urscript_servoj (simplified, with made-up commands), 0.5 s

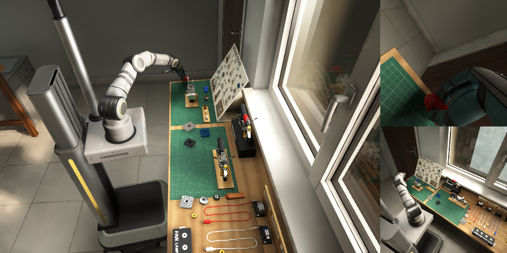R joints -66 68 -25 55 40 22 -48, 450 522 55, 30 -9 -95, 28 96 0, 17, tips 12 25 104, 20 53 105, 5 55 105. Torso joints 527. Base. Camera 264 -956 998, 10 72 -68, 98 -19 -5
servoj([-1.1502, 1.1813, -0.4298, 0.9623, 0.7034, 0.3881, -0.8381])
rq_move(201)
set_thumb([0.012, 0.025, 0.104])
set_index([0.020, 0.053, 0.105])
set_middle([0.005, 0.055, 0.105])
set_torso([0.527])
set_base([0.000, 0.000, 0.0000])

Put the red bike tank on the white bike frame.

servoj([-1.1317, 1.0585, -0.6909, 1.0384, 0.7129, 0.5223, -0.6325])
rq_move(248)
set_thumb([0.015, 0.044, 0.098])
set_index([0.018, 0.043, 0.102])
set_middle([0.005, 0.048, 0.102])
set_base([0.000, 0.000, 0.0001])
